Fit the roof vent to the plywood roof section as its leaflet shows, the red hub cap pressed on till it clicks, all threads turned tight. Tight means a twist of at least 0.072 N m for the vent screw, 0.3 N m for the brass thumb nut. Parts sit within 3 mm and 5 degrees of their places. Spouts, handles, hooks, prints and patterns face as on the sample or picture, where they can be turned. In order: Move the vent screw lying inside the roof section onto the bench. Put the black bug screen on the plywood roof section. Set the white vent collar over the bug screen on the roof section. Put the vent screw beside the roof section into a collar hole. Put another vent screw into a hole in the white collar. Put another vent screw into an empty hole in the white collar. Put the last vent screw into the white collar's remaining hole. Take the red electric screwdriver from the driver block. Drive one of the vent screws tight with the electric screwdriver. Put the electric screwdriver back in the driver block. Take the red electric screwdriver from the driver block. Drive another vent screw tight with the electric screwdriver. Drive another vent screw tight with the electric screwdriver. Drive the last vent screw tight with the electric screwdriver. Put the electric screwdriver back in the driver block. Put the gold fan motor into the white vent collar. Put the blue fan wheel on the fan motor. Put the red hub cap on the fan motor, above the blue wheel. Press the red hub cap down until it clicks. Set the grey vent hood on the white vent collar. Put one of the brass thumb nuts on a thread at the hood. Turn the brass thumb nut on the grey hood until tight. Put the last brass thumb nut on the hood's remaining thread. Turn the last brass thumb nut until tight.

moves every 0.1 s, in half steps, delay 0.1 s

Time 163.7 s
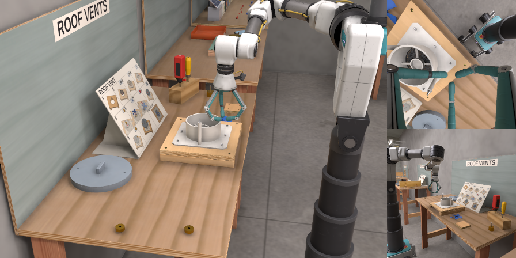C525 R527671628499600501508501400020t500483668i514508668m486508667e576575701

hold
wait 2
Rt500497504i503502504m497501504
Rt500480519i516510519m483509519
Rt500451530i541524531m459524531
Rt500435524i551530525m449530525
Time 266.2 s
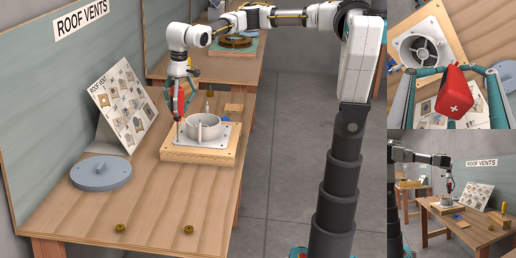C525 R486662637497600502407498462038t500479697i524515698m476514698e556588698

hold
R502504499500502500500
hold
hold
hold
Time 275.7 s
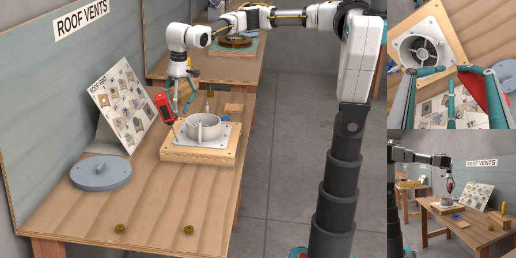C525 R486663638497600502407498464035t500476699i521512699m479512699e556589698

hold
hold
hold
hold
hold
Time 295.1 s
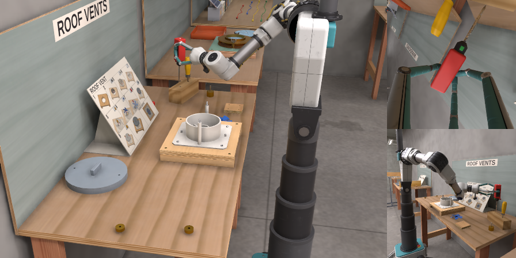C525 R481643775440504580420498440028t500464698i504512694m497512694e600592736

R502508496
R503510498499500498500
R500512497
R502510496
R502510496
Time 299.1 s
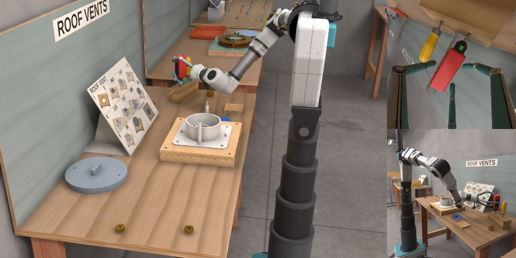C525 R481664775440507579420500439078t500447699i535522699m465522699e593601734

Rt500504500m498500500
Rt500504500i501500500
Rt500504500m499500500
Rt500504500
hold
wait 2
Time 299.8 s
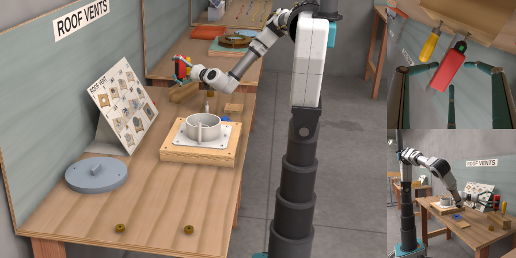C525 R481664775440507579420500439075t500456699i538522699m462522699e593601734

R514490482
R528484464t500503500i498498500m502498500
R540474446499500498500t500505500i496497500m504497500
R542464436492500493500t500505500
R529446441476500481500t500506499i493496499m507496499
R513426453459500468500t500519496i477487495m523487495
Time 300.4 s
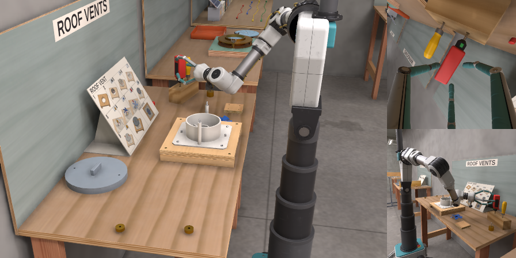C525 R487660767440510579420500439065t500461699i534519699m466520699e599597735

R495412464446500458500t500499500i501500500m500500501
R485410466438498454500m493504502
R476418468434496452500
R471430467433496450500i504503501
R468442467432496448500
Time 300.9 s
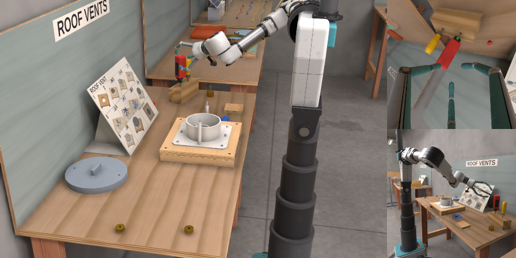C525 R486647761450555567420500440063t500462699i533519699m467519700e606584736

R465454463431496447500e424476504
R464464462428498446500e396476500
R461470461428498446500
R461474461432498448500
R465478463437498452500
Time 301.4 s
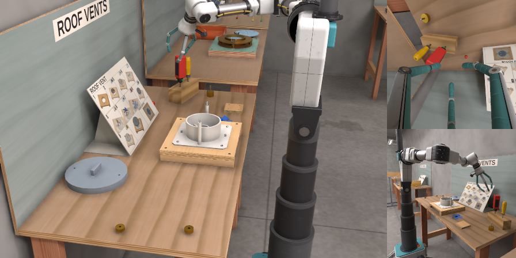C525 R480642754477593530421500439064t500461699i534520700m467519700e586580736

R473482467450498462500
R481486474463498473500
R491490482478500484500
R497492490488500491500
R501496494
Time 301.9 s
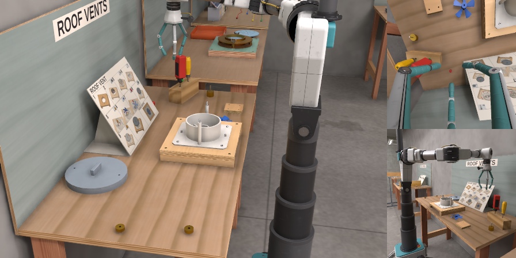C525 R477640747499600501421500438064t500461699i534520700m467519700e569578732

hold
hold
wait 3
R503498498
R503500500
hold
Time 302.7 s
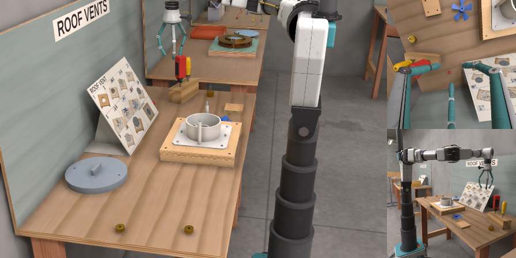C525 R477640747500600500422500438064t500461699i534520700m467519700e568578732

hold
R502496496
hold
hold
B500498500
B500489501
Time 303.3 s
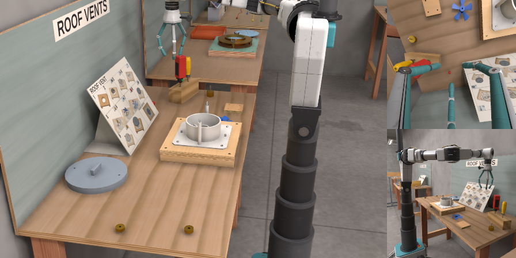C525 R477640747500600500421500438064t500461699i534520700m467519700e568578732

B500475501
B500462502
B500454502
B500452503
B500456502
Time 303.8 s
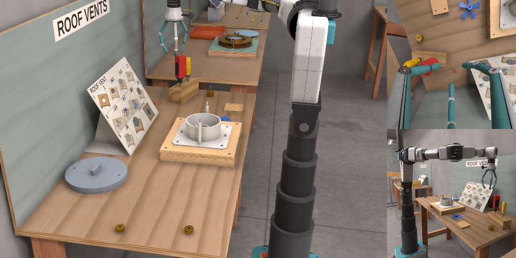C525 R479640759500600500422500438064t500461699i534520700m467519700e571578746

B500465502
B500479501
B501493501
hold
hold
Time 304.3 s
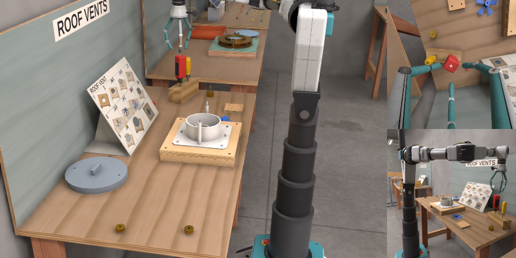C525 R482641777499600499422499437064t500461699i534520700m467519700e573578761

hold
hold
hold
hold
hold
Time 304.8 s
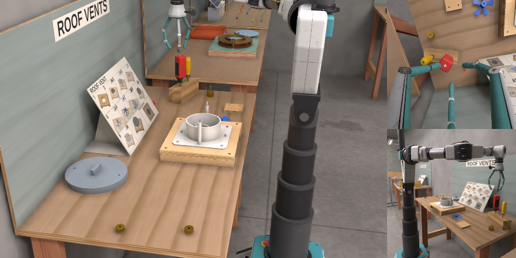C525 R482640775500600500422500437064t500461699i534520700m467519700e573578761

hold
hold
R504498495 B500500500
R508504501
R516512508500502500500
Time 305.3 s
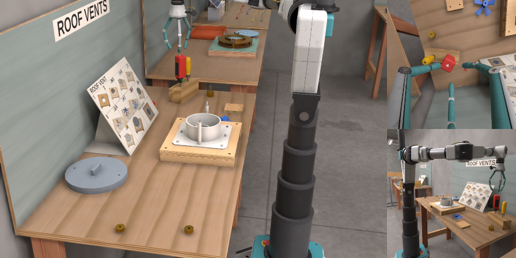C525 R482640775500600500422500437064t500461699i534520700m467519700e573578761

R516512508
hold
hold
hold
hold
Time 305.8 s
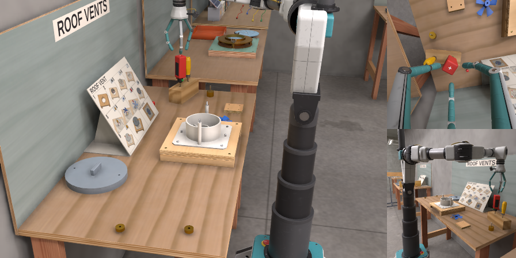C525 R484643777500600500422500438064t500461699i534520700m467519700e575579762

R504522499502500499500
R506550501
R506588501
R503614500
R504624499
R503618498
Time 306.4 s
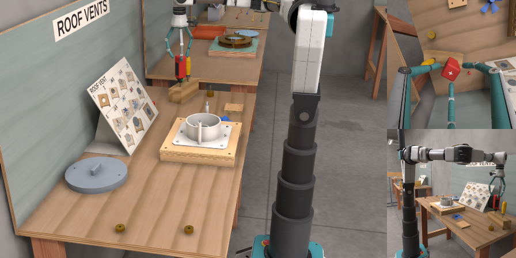C525 R484657777501600500422501438064t500461699i534520700m467519700e575585762

R503594498e496528495
R503568498
R502538496
hold
hold
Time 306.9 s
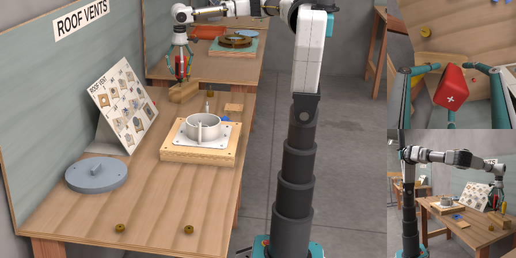C525 R484674778501600500422501438064t500461699i534520700m467519700e575589761

hold
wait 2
Rt500502500i498499500m503499500
Rt500508500i493496500m508496500
Rt500512500i490494500m511494500
Rt500511500i490494500m505497500
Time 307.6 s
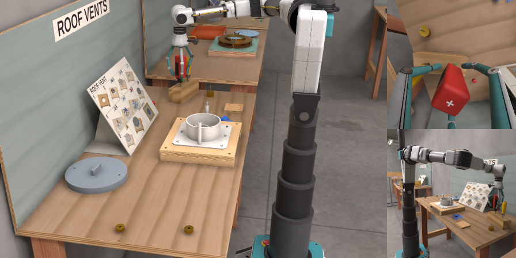C525 R484674778500600500422501438049t500469699i527516700m474516700e575589761

Rt500510497i485492496m515491495
Rt500524491i465480485m537479484
Rt500541481i445469468m556468467
Rt500544479i441468464m560467463
Ri441468464m560467463
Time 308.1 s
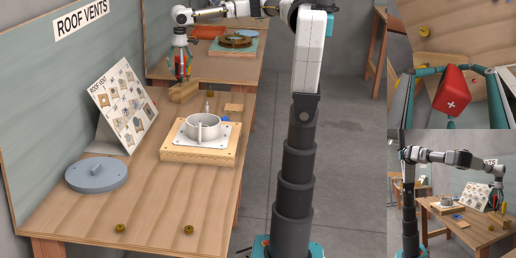C525 R484674777500600500422500438038t500478696i524513699m476513698e575589761

Rt500540482
Rt500539483
Ri441467463m561467463
hold
hold
Ri440469463
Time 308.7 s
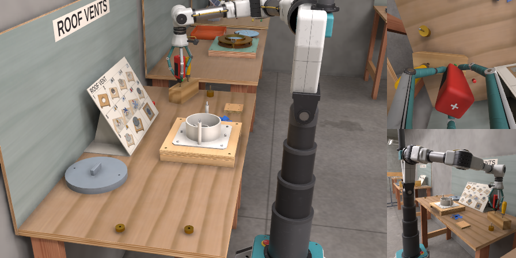C525 R484674778500600500422500438037t500479696i524512698m476513698e575589761

hold
R503490498
hold
hold
hold
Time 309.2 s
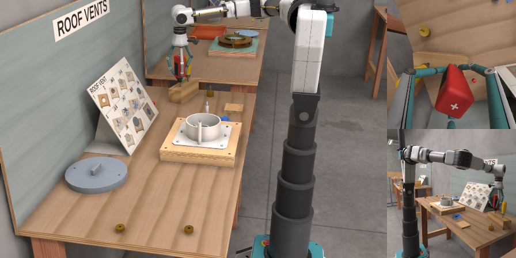C525 R484674778500600500422500438037t500480695i524513698m476514698e575589761

Rt500538483i439470463m561468462
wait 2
R502474496
R502450496
R502416496t500537484i438471463m562468462
R502392496
R502386496
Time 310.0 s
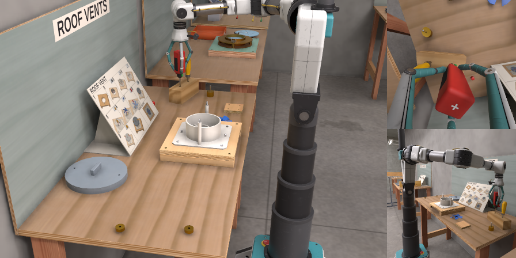C525 R484664777500600500422500438037t500480695i524513698m476514698e576586762

R501394492
R502420466
R502446432e498482501
R502470389t500536485i438471462m563469461e501488502
R503488356
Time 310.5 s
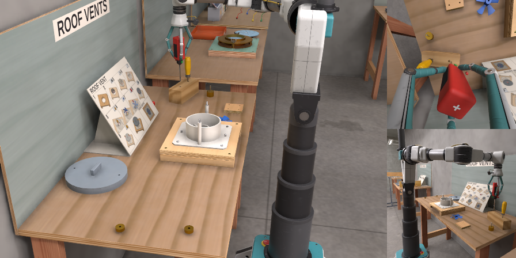C525 R484649769500600501422500438037t500480695i523513698m476514698e576581762

R504496338
R504500328
R503500326
R505502325t500535486i437471461m564469461
R504502328e454508482
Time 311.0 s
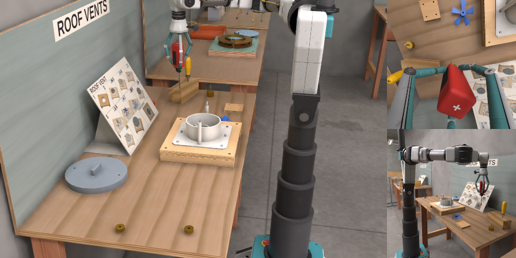C525 R484650736500600501422501438037t500480695i523513698m476514698e572583761

R504502328e446504478
R503500326e437502472
R505502325
R503500326
R504500328t500534487i437471460m564469460
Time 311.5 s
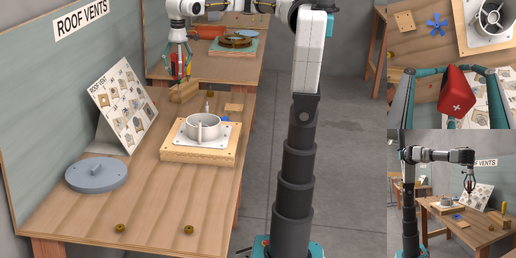C525 R484651705500600501422501438037t500480695i523513698m476514698e562583756

R504500328
R504502328e407506432
R504502328
R504502328t500533487m565470459
R504500328
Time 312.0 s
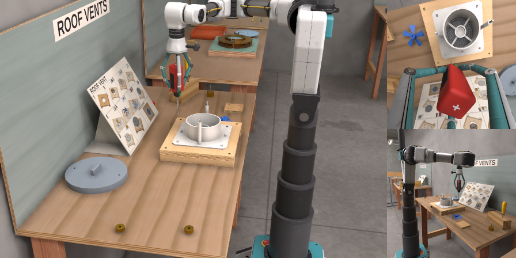C525 R485652667501600501422501438037t500480695i523513698m476514698e538586739

R503502333
R504506350
R504510378t500533488i436471459
R505520419
R505528456
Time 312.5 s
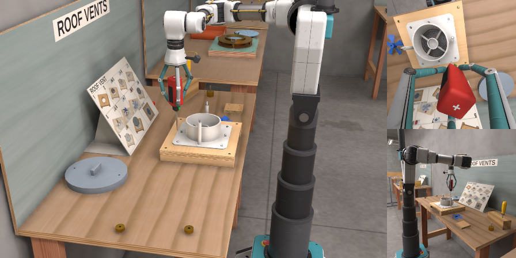C525 R485654639501600501422501438037t500480696i524513699m476514698e523588721

R503524483
R504514495
Rt500532488i435472458m566470458
hold
hold
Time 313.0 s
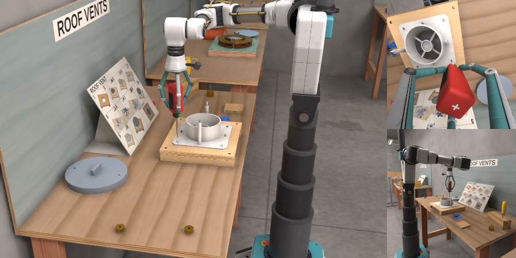C525 R485658637500600500422501438037t500480696i523513698m476514699e523591720

R500496497
hold
R503498500498500501500t500531489m567470457
R508504501496500505500
R510508503
R508510501
R504508499
R503506498498500501500
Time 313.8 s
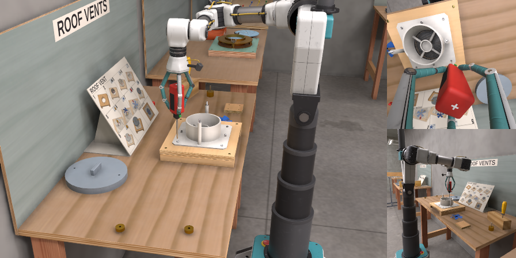C525 R486660638498600499422498438037t500479696i523513698m476514699e524592722

R503506498
R503504498
R503504498t500530489i434472457
R500502497
R500502497
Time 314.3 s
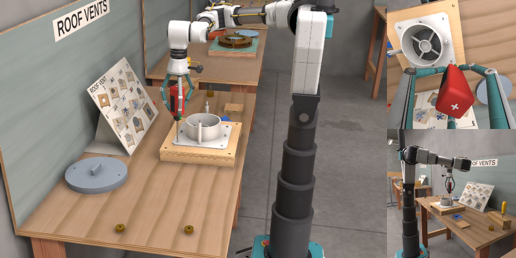C525 R486662638498600498422497438037t500479696i523513698m476513699e525593722

hold
Rt500529490m568471456
hold
hold
R502500496500504500500
R502500496500510500500
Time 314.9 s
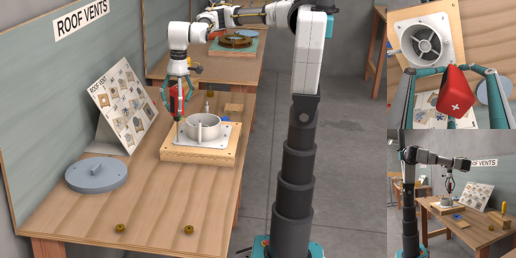C525 R486662638498600498422497438037t500479696i523513698m476514699e525594722

R502500496500516500500
R503500498500518500500
R503500498501518502500
R503500498501518502500
R502500496500518500500
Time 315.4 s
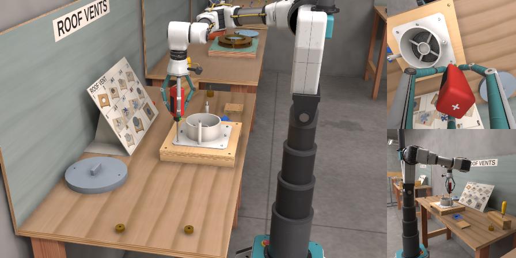C525 R486662638498600498416497445037t500479696i524513698m476514698e525594722

R500500497500518500500
R500500497500518500500
R500500497500518500500t500528491i434474457m567472457
R502500496500518500500
R502500496500518500500
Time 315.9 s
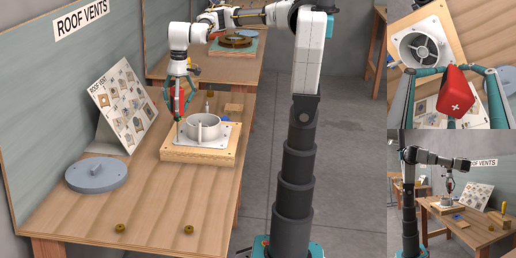C525 R486662637498600499410497457037t500479696i523513698m476514698e525595722

R502500496500518500500i435474458
R500500497500518500500
R500500497500518500500
R500498497501518502500
R502498496501518502500i435476459m568471455
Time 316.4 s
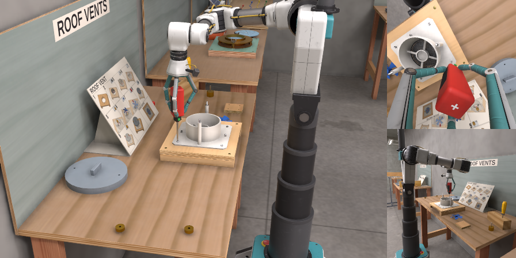C525 R486662637498600499405498468037t500479696i524512698m477514698e525595721

R502496496500496500500
Ri433478460m566468455
Rm565468456
hold
Ri432478458
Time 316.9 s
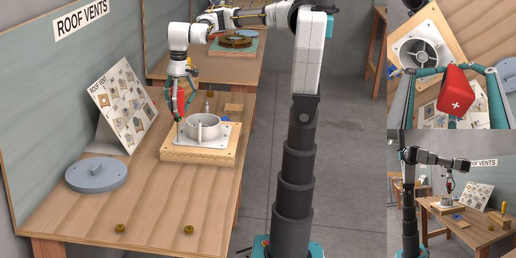C525 R486662637498600499405498469037t500479696i526511698m478515698e525595721

hold
R500498497500504500500
R500498497500506500500i432478459m565468457
R500498497500508503500
R502498499500508503500
R503498498500508503500m565467456
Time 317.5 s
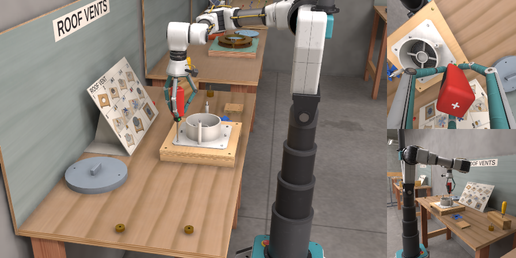C525 R486662637498600499404498471037t500479697i525511698m478515698e525596721

R502498499500508500500
R500498497i432480460
hold
hold
R500496497501496502500
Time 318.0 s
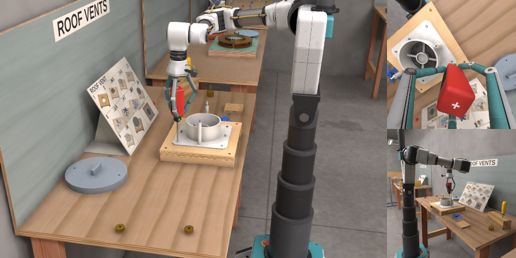C525 R486662637499600499403498475037t500479696i526511698m479516698e525596721

R500490497501492502500
R502478499501492502500m564465456
R499464506498494501500
R488456534498498501500t501529490i431479458m564466456
R477452569498502501500t500541480i441469465m558466464
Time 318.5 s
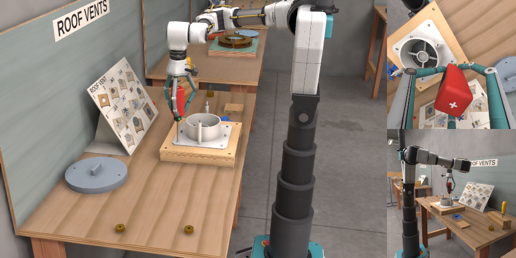C525 R485660638498600499405498470037t500478697i523513698m476512698e525595721

R476474612502504499500i446464466m563470463
R479480643500506500500i454458469m569479463
R510484654500506500500t500533485i457453467m570490464e589480603
R546484650500506500500t499518494i468450473m561511475
R568488626500504500500t499502501i485450478m511544511
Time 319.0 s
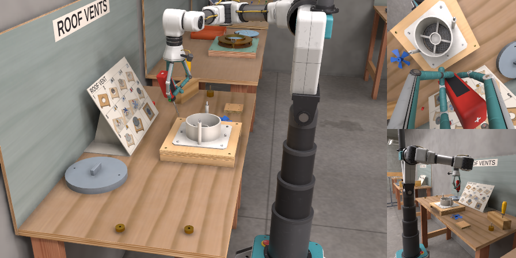C525 R484655666499600499404498473019t500504686i502515695m507471676e539590740

R572496601500504500500t500497504i490459484m503545516
R554518562t500474513i520506508m473533519
R531530532t500473513i521506507m475525512
R513526508i519505505
Rm494510502
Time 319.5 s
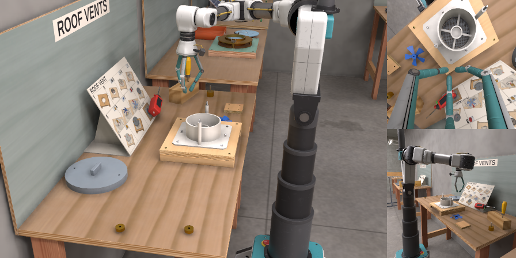C525 R494658679498600498403498475032t500477700i519512699m479508700e553591751

R502504496500500500500
hold
hold
hold
R494504519500496500500t500499500
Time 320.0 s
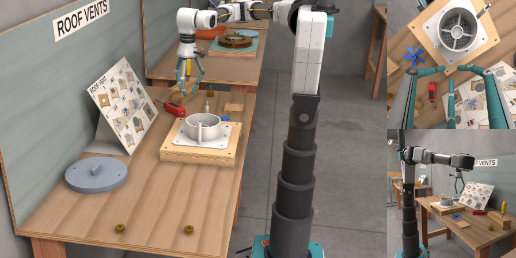C525 R494659679498600498403498475035t500476700i521512699m479512700e553591751

R487512542502490499500t500494500i505503500m495504500
R475526581502480499500t500488500i510506500m490506500
R467536609502472499500t500485500i514508500m487508500
R460542631503468500500t500486500i513507500m488507500
R458544641503466500500
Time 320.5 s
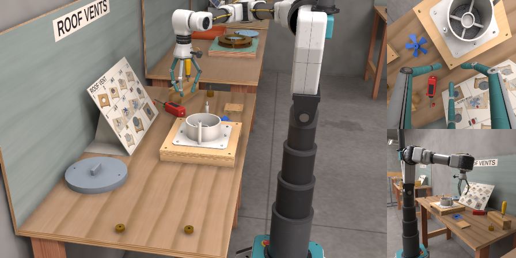C525 R488664695500600498408499462068t500459700i535520700m465520700e560592754

R455546645503464500500
R454546643503464500500e527502513
R460542634503468500500e519502509
R464536616503472500500e511502504
R474528589503478500500e507502502
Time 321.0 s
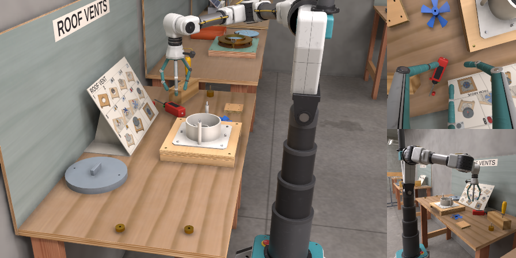C525 R480673724501600499419500442075t500456700i538522700m462522700e565593757

R482518563501484502500
R489508536501490502500
hold
hold
R502498499
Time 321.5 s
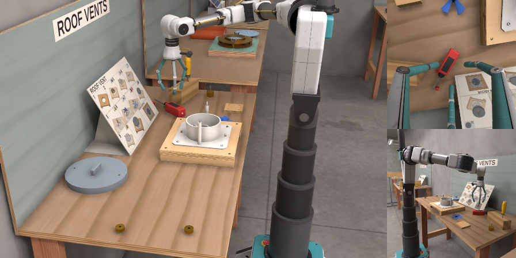C525 R477676732500600499423500436075t500456700i538522700m462522700e565593757

hold
hold
hold
hold
R500500497
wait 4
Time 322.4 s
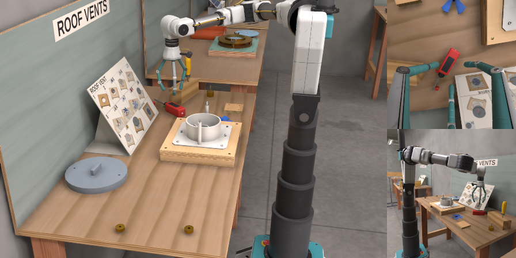C525 R477677732500600500423500436075t500456700i538522700m462522700e565593757

R502518496e496502495
R502538496e495508494
R500562497e493520490
R503576498e493528490
R502578499501498502500
R503574498
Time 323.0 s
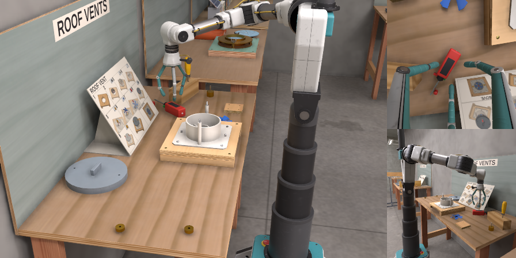C525 R477685732500600500423500436075t500456700i538522700m462522700e564596756

R503566498
R503556498
R500542497
R500532497
R500518497
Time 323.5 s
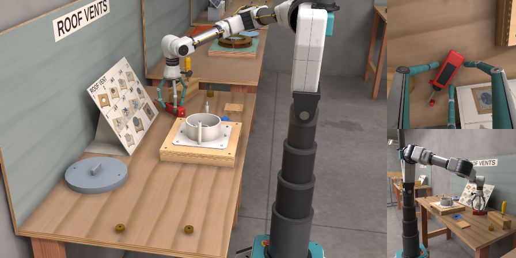C525 R477699732500600500424500435075t500456700i538522700m462522700e563602753

hold
hold
hold
hold
Rt500506500i495497500m505497500
Rt500511500i490495500m510494500
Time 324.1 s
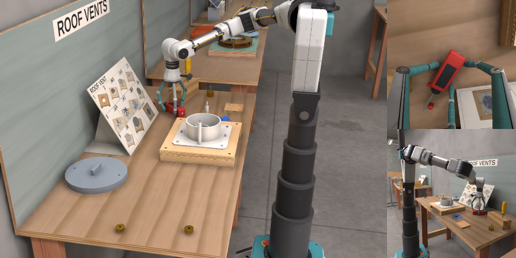C525 R477701732500600500424500435075t500456700i538522700m462522700e563602753

R504498499t500512500i489494500m511494500
Rt500501500i499500500m501499500
Rt500508498i491495498m509495497
Rt500522493i474484491m527484490
R500496497t500536488i458475482m543475481
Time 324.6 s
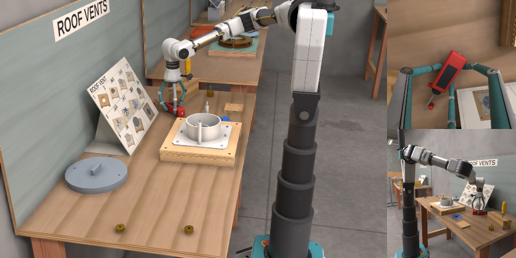C525 R477701732500600500424500435052t500466699i527517699m474517699e563602753

Rt500537487i464474483m536474483
R500494497t500545484i472472485m528471485
Rt500540487i485472491m514471491
Rt500537489i491473493m509472493
Rt500533491i496475495m503473495
